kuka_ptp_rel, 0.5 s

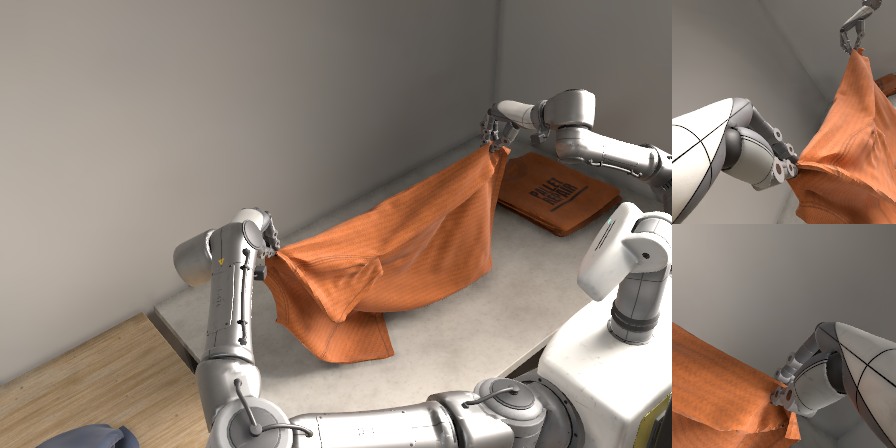R joints 52 72 -16 133 55 -84 56, 613 -294 391, 43 7 -90, 90 8 44, 0, tips 17 40 135, 25 55 136, 8 57 136, -11 52 131. L joints 89 92 -66 104 140 -42 -31, 637 291 392, 27 -40 -88, -49 73 -48, 0, tips 17 -43 135, 26 -55 136, 7 -51 135, -11 -51 131. Torso joints 641. Base. Camera -292 746 1195, 67 -44 -60, -60 -80 -8

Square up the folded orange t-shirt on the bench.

R: PTP_REL {A1 0.58, A2 4.54, A3 8.53, A4 -1.27, A5 8.91, A6 2.76, A7 -5.38}
L: PTP_REL {A1 5.71, A2 4.65, A3 1.23, A4 3.99, A5 1.51, A6 -0.76, A7 5.57}
SET_torso({t1 0.8})
